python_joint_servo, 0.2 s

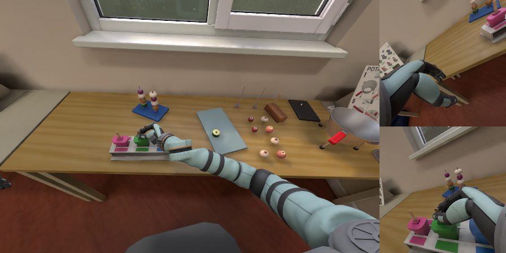R joints 41 20 -47 106 12 -54 129, 516 91 117, 22 89 -39, 97 -24 0, 0, tips 15 31 105, 18 44 106, 4 44 105. L joints -25 63 38 128 90 -77 45, 355 450 132, 2 -13 -99, -99 -11 -1, 45, tips 13 -10 104, 18 -68 105, 4 -68 105. Torso joints 204. Base. Head -12 40. Camera 165 -16 550, 62 -16 -76, -20 -98 4
right.servo_j([0.717, 0.343, -0.820, 1.857, 0.217, -0.946, 2.258])
right.gripper.move(0.000)
right.move_thumb(0.015, 0.031, 0.105)
right.move_index(0.018, 0.044, 0.106)
right.move_middle(0.004, 0.044, 0.105)
left.servo_j([-0.442, 1.101, 0.661, 2.239, 1.574, -1.344, 0.792])
left.gripper.move(0.045)
left.move_thumb(0.013, -0.010, 0.104)
left.move_index(0.018, -0.068, 0.105)
left.move_middle(0.004, -0.068, 0.105)
torso.move(0.204)
base.move(0.000, 0.000, 0.000)
head.move(-0.209, 0.700)

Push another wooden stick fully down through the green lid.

right.servo_j([0.718, 0.342, -0.819, 1.864, 0.224, -0.958, 2.258])
right.gripper.move(0.005)
right.move_thumb(0.016, 0.030, 0.105)
right.move_index(0.019, 0.047, 0.106)
right.move_middle(0.004, 0.047, 0.105)
left.servo_j([-0.443, 1.100, 0.662, 2.240, 1.574, -1.344, 0.791])
left.move_middle(0.004, -0.067, 0.105)
